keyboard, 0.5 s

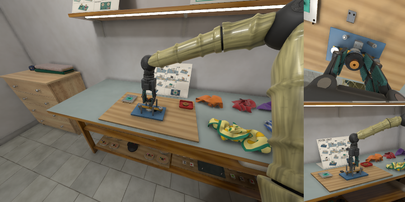R -18 353 569, -1 100 -1, 96 1 -28, 47. Base. Head -7 32. Camera 466, 0 54 84, 100 0 0

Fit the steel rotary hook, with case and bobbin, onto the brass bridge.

> a1 f19 s2 x6
